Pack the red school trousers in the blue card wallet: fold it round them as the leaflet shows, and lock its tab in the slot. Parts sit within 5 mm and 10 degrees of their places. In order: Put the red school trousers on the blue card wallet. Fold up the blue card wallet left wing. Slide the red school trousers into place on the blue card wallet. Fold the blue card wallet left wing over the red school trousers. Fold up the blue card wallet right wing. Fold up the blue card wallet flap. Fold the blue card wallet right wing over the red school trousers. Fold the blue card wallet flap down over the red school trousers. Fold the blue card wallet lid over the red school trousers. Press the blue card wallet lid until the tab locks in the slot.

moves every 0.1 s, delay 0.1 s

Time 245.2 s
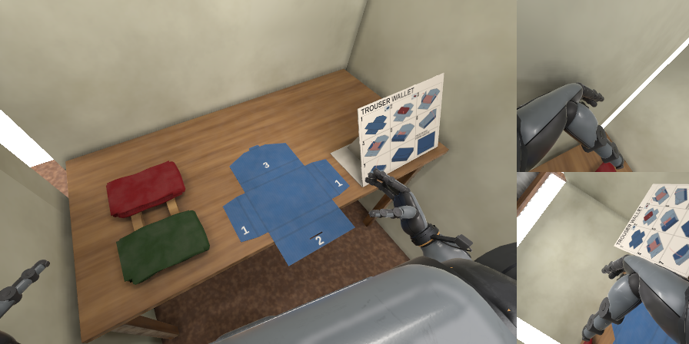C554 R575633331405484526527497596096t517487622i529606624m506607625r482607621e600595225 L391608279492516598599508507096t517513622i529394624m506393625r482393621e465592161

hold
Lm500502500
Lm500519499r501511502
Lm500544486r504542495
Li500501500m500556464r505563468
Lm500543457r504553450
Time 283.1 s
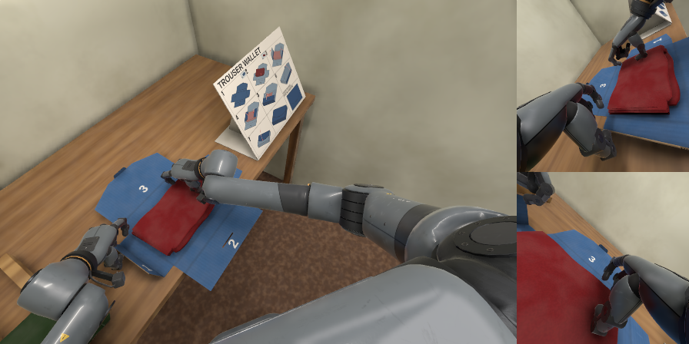C554 R441663357476597510411474537030t516515608i527578609m506544575r487540566e552604306 L412655307497599517516517403026t519482607i527423609m506456575r487459567e406601187

R501510499 L493495490t500502500
L490495486t498502501
Rt502496500 L491498487t497502501
L495499493
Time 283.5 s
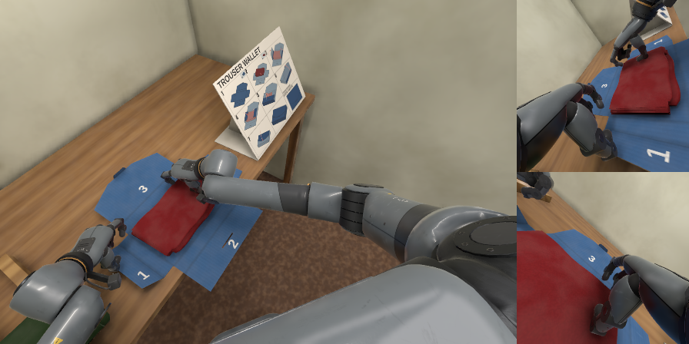C554 R441663357476597510411474537030t517515608i527578609m506544575r487540566e552604306 L411653304497599517516517403028t520484607i527423609m506456575r487459567e406598184

hold
L499501501
Rt503497499
hold
Rt503498499
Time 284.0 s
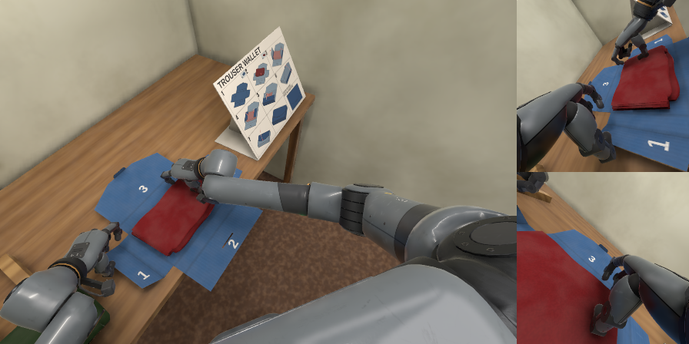C554 R441663357477597510411474537030t517515608i527578609m506544575r487540566e552603306 L410653302497599517516517403029t517485608i527423609m506456575r487459567e405597182

L499501502
hold
Rt502497500
L499502501
R501510499500501501500
hold
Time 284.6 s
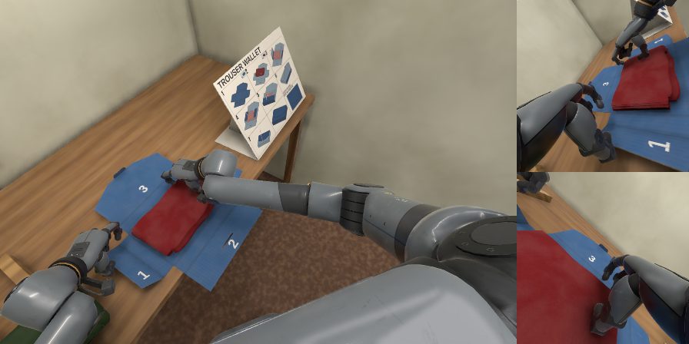C554 R441664357477597510411474537029t518515608i527578609m506544575r487540566e552603306 L409653302497599517517517403029t517485608i527423609m506456575r487459567e405597183

L496506499501500500500
R502509500 L491515495503501500500
R502509501 L490522492503501500500
R503509501 L491523492
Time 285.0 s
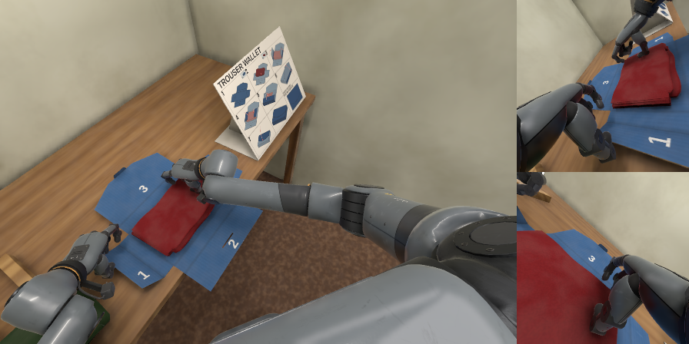C554 R441663357476597510411474537029t518515608i527578609m506544575r487540566e552604306 L408656301497598519516519403029t517485608i527423609m506456575r487459567e407597181

R503509501t501497500 L496520497
Rt500497500 L502516506
L507509512501500500500
Rt499497500 L508500514503500501500
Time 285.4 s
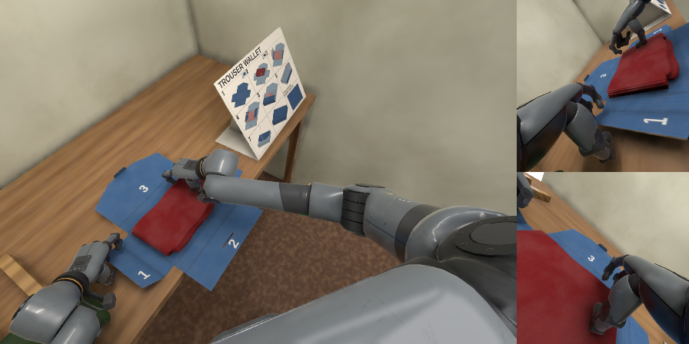C554 R442663358476597510411474537029t519515608i527578609m506544575r487540566e552604306 L406664300497598520516520403029t517485608i527423609m506456575r487459567e410600181

L509490515505500501500
L509480517507500501500
Rt498497500 L511476519507500501500
L513477522506500501500
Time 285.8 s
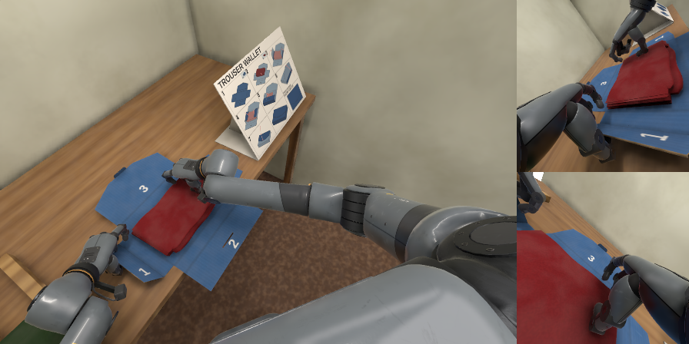C554 R442663358476597510411474538029t519515608i527578609m506544575r487540566e552604306 L410660306496596527515527405029t517485608i527423609m506456575r487459567e414604183

Rt498496500 L515481527506500501500
L517488529505500501500
L517496530503500501500
L516503528t501499499
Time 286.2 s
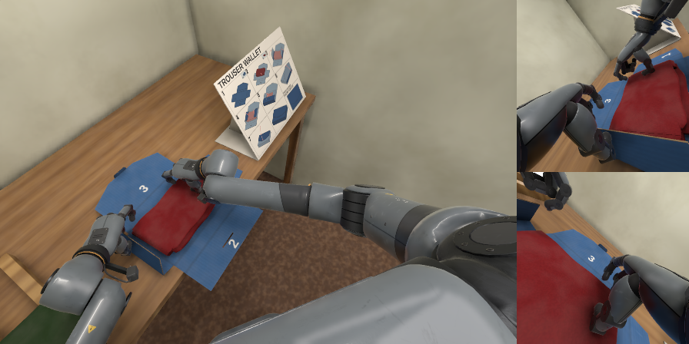C554 R442663358476597510411474538029t518515608i527578609m506544575r487540566e552604306 L417652318494593536515536408029t517485608i527423609m506456575r487459567e420611192

L513511524497500499500
Rt498496500 L509516519491500498500e489505529
L506517514487500498500
L502514508488500498500t500501500
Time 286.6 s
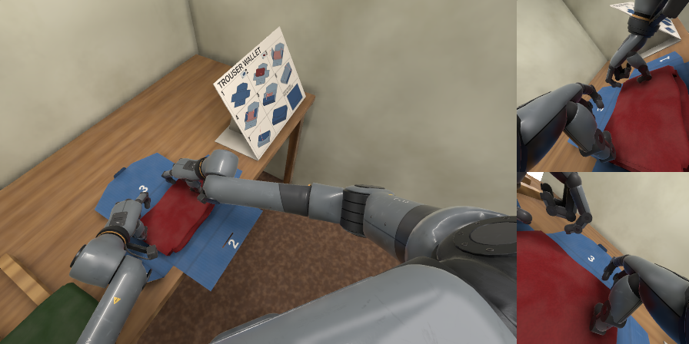C554 R441663357476597510411474538029t518516608i527578609m506544575r487540566e552604306 L422656326495595531515531406028t518484607i527423609m506456575r487459567e420614201

L501509504492500499500
hold
hold
hold
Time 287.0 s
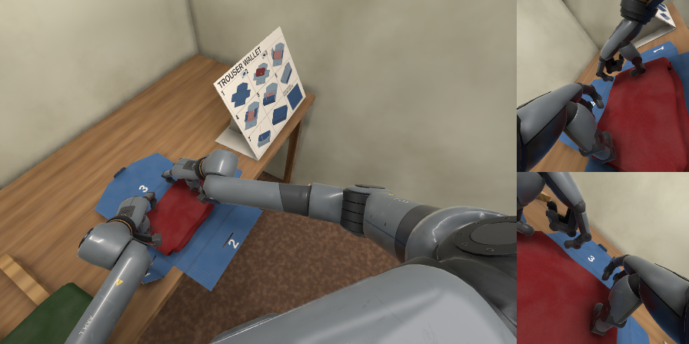C554 R441663357476597510411474538029t517515608i527578609m506544575r487540566e552604306 L423660328497598519516519403029t518485608i527423609m506456575r487459567e416614207

Rt498496499 L493502491498500499500
L487503481496500499500
L484505477494500499500
L485508477493500499500
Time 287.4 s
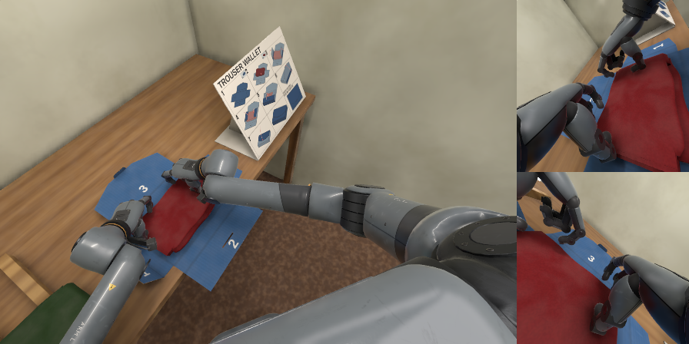C554 R441663357476597510411474538029t517515608i527578609m506544575r487540566e552604306 L420660324498599517516517403029t518485608i527423609m506456575r487459567e414612204

L486510479493500499500
L487511480494500499500
L488512482496500499500
L489512483
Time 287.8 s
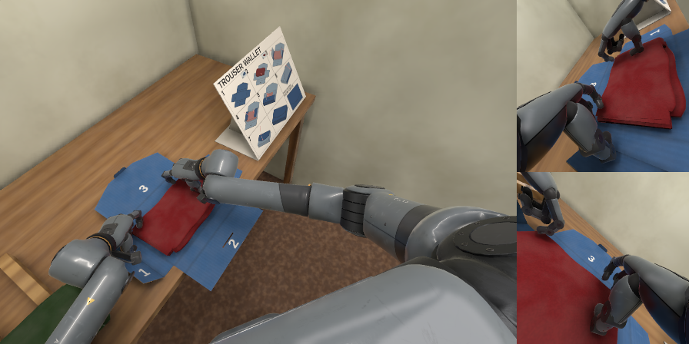C554 R441663357476597510411474538029t517515608i527578609m506544575r487540566e552604306 L415663314499600508516508402029t518485608i527423609m506456575r487459567e410608198

L490511486
L492510487500500500500t499500500
Rt499496499 L493508488502500501500
L493506488502500501500
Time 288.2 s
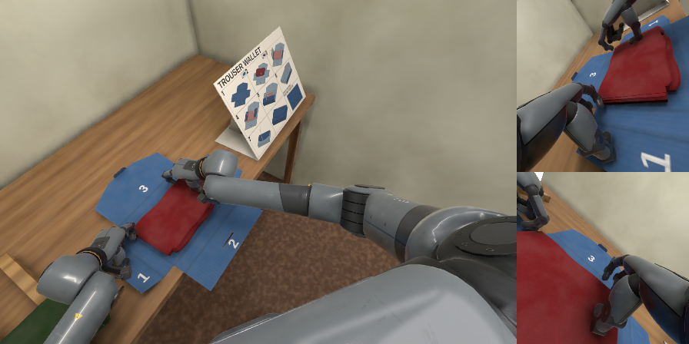C554 R441663357476597510411474538029t517515608i527578609m506544575r487540566e552604306 L411667307500600507516507402029t518485608i527422609m506456575r487459567e409605192

L493503489502500500500
L492501490503500500500
L492501489503500501500
Rt500496499 L492501488502500501500
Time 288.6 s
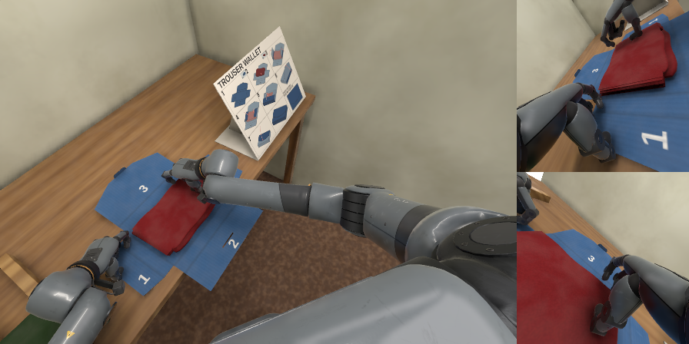C554 R441663357476597510411474538029t517515608i527578609m506544575r487540566e552604306 L408668302499599511516511402028t517484608i527422609m506456575r487459567e410603186

L493501489502500500500t500501500
L495500493
L497500497
hold
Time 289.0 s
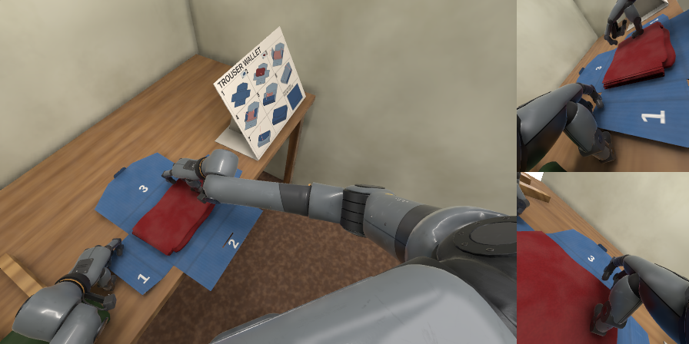C554 R442663358476597510411474538029t517515608i527578609m506544575r487540566e552604306 L405668297498599514516514402029t517485608i527422609m506456575r487459567e411600181

Rt500497499
hold
L501501502501500500500
L504500506504500501500
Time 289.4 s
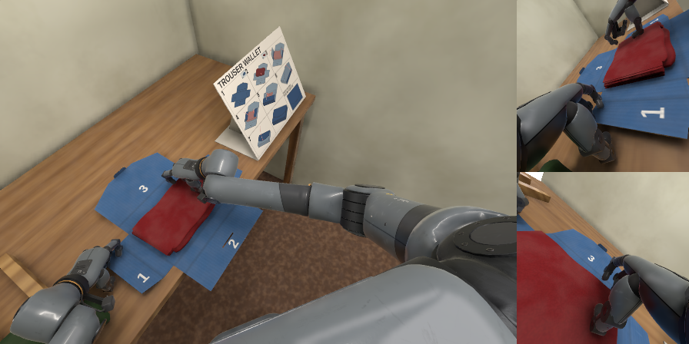C554 R442663358476597510411474538029t517515608i527578609m506544575r487540566e552604306 L404668297498599514516514402029t517485608i527422609m506456575r487459567e411600181

L507499511508500501500
L508498514508500501500
L509496516505500501500
Rt499496500 L509490517504500501500
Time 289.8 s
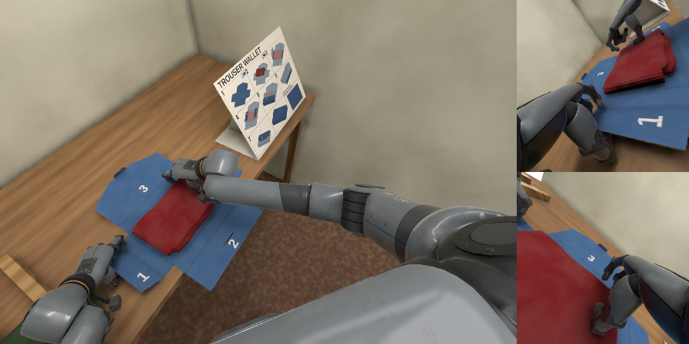C554 R442663358476597510411474538029t517515608i527578609m506544575r487540566e552604306 L407668300497597523516523404029t517485608i527422609m506456575r487459567e417604181

L509484517504500501500
L510481518504500501500t501499500
L511480519505500500500
L512479521505500500500
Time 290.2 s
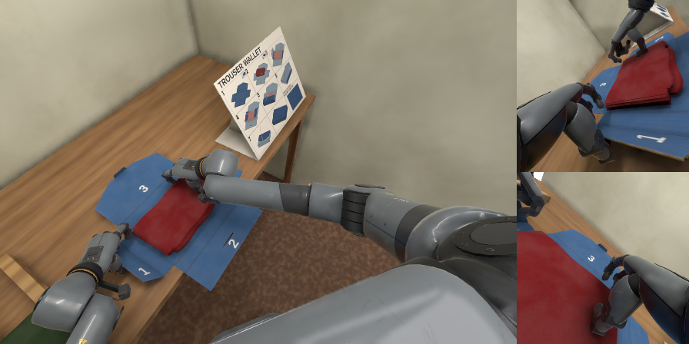C554 R442663358476597510411474538029t517515608i527578609m506544575r487540566e552604306 L411662307495596528515529405029t517485608i527422609m506456575r487459567e420607184

L513481523504500501500r500501500
L515484526505500501500
L516489528505500500500t504497498
Rt501497500 L516500529502499499500t505496498m500501498
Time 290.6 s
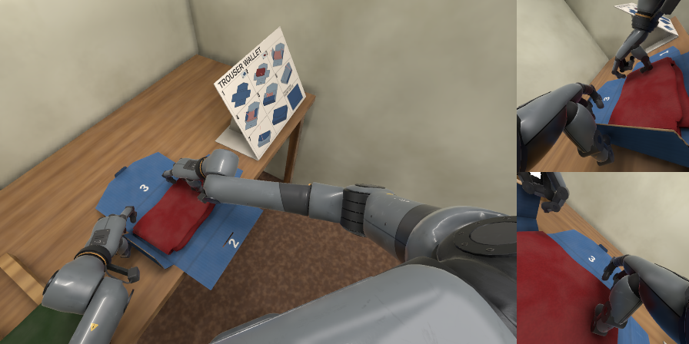C554 R442663358476597511411474538029t516515608i527578609m506544575r487540566e552604306 L417652318494593536514536408032t514487609i527422609m506455577r487460567e423612191

L515508527499499499500t505496498
Rt502497499 L512513522494499498500t505497498m500502498e497508528
Rt503497500 L509518518489499497500t506496498e489505529
L504519513488499497500t507497498m500503498e491503525
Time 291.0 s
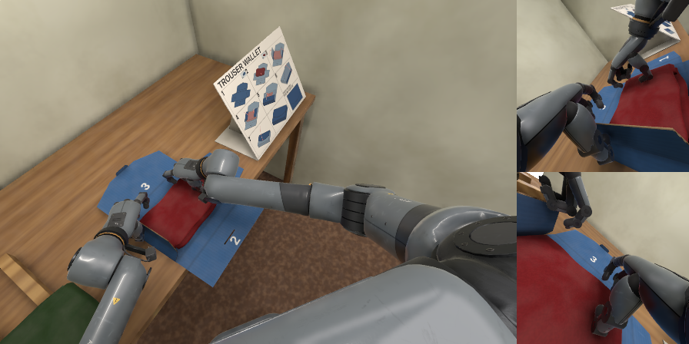C554 R442664358476597510411474538030t515514608i527578609m506544575r487540566e552604306 L422654326495595532514532407030t515485608i527422609m506455575r487460566e424615199

L502517508490499497500
L501515504494499498500r500500502
Lm500502500
Lt506497498r500500504
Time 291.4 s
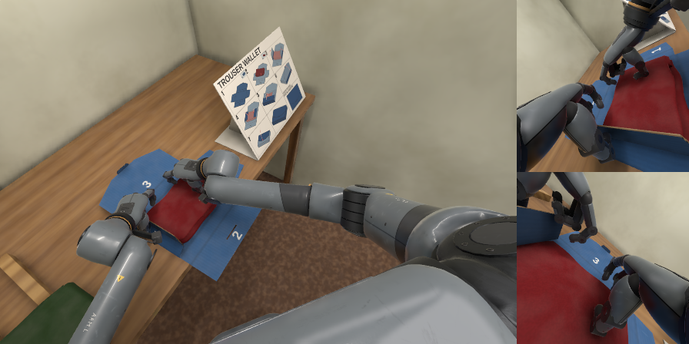C554 R442664358476596511411474537030t517514608i527578609m506544575r487540566e552604306 L423657329495598519514520403029t517485608i527423609m506456574r487460564e420616208

Rt502498499 L500513501
Rt502498500
Rt503498500 Lm500502501r500500505
hold
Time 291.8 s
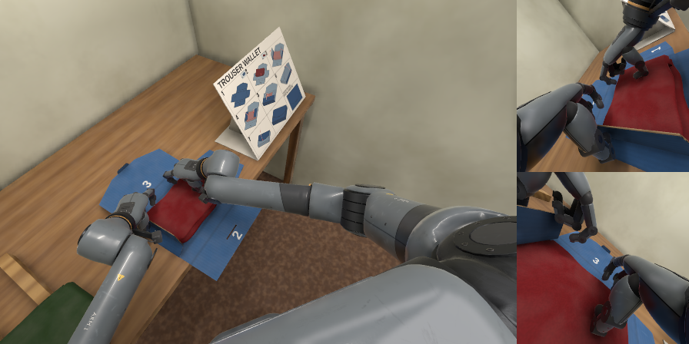C554 R442664358476596511411474537030t516514608i527578609m506544575r487540566e552604307 L423656329494598519514520403029t517485608i527423609m506456574r487460564e420616209

Lr500499505
Lr500499505
Lt507498498
L499512501r500499506
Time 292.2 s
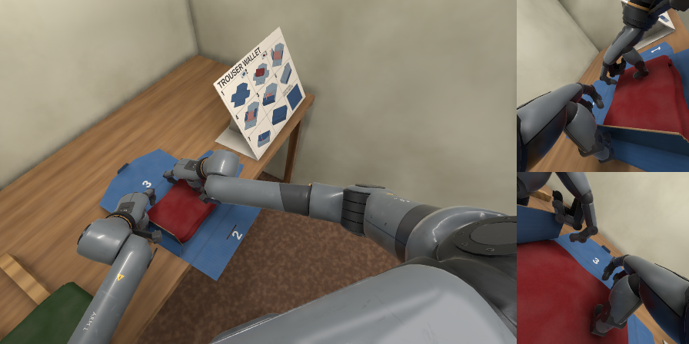C554 R442664358476596511411474537030t517514608i527578609m506544575r487540566e552604307 L423656329494598519514520403029t516485608i527423609m506456574r487460565e419616209

L498508499499498496500
L497502498499497496500
L496496496m500502500
R499506499 L494489494498498497500
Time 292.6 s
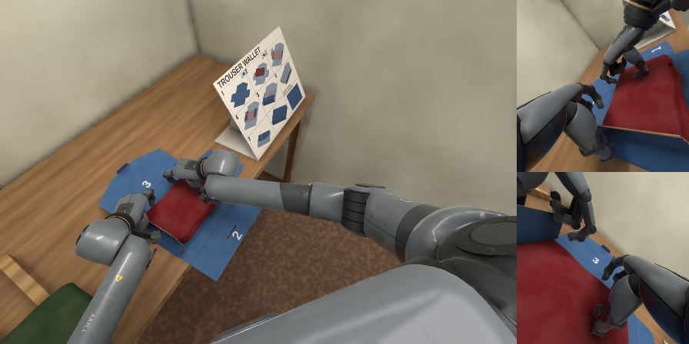C554 R442664358476597510411474537030t518514608i527578609m506544575r487540566e552604306 L423655327495598518516519403029t519485608i527423609m506457576r487460569e419615206

L493484493496498497500
R501502500 L494480494492498497500
R503497501t501498500 L496479496488499497500t501499498r500500497
R505491499501497501500 L501484504485499496500t496502500m500499499r500500496
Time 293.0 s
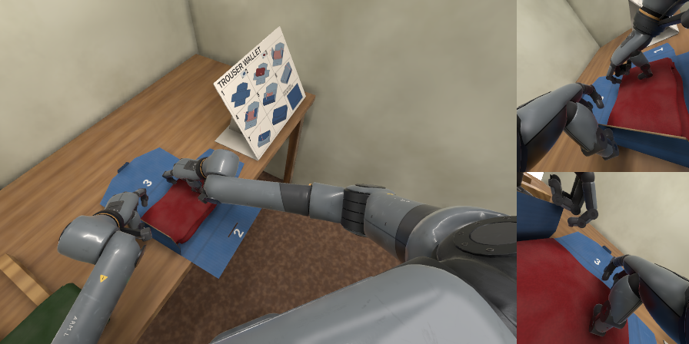C554 R442664358476597510411474537030t519514608i527578609m506544575r487540566e553604306 L421649324498599512518512402026t523482607i527423609m506458575r487459571e417614207

R507486493502491502500t499500499 L506490515484497495500t495503501m500498500
R510486484503484502500t498502499 L508497524486492494500t495503501m500498500
R512488474503478503500 L506503527489486492500
R513489468503475503500 L502506526491482490500
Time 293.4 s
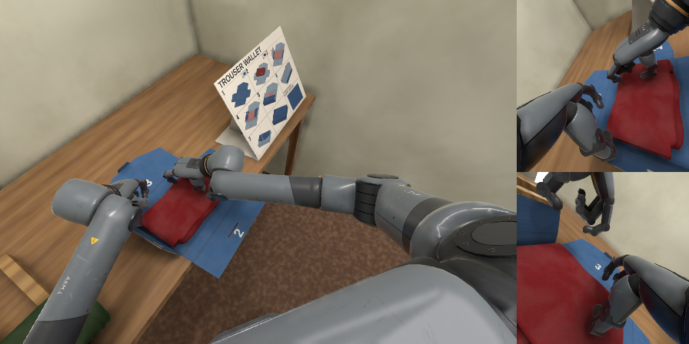C554 R446658353472596509407471521030t518514608i527578609m506544575r487540566e563595312 L424645330507599489526488404029t518485608i527423609m506456575r487459567e416614227

R513490466503474503500t500501500 L499507523493479490500
R512492469503476502500 L498507518495480491500
R512495478502483501500 L498506513496486493500
R510496484502488500500 L499505509497490495500
